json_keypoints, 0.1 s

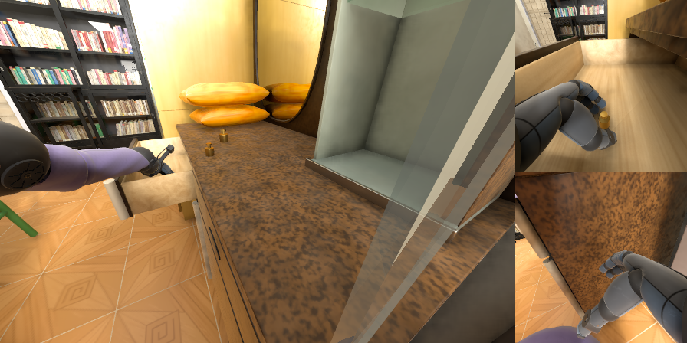R 292 -139 460, -8 74 -66, 100 6 -5, 83, tips 17 -11 104, 26 92 107, 7 92 107. L 761 539 515, 56 -20 -81, -34 -94 -1, 43, tips 17 -12 106, 26 -71 106, 7 -71 106. Head 18 26. Camera 288 29 831, 85 28 -44, 31 -95 0
{"right": {"points": [301.6, -228.6, 539.9, 241.2, -142.5, 462.6, 343.5, -136.1, 458.0], "thumb": [16.7, -10.8, 104.2], "index": [26.3, 91.8, 106.6], "middle": [7.2, 91.8, 106.6]}, "left": {"points": [694.3, 562.8, 611.7, 750.4, 509.8, 514.6, 771.7, 568.7, 515.0], "thumb": [16.5, -12.5, 105.6], "index": [26.3, -70.7, 106.3], "middle": [7.2, -70.7, 106.3]}, "head": [0.314, 0.454]}

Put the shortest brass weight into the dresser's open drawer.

{"right": {"points": [301.5, -228.6, 539.9, 241.1, -142.4, 462.7, 343.4, -136.0, 457.9]}, "left": {"points": [694.2, 563.1, 611.5, 746.6, 499.9, 514.4, 775.3, 579.0, 514.8], "thumb": [16.5, -3.7, 106.2], "index": [26.3, -76.5, 107.1], "middle": [7.2, -90.7, 104.3]}, "head": [0.314, 0.456]}
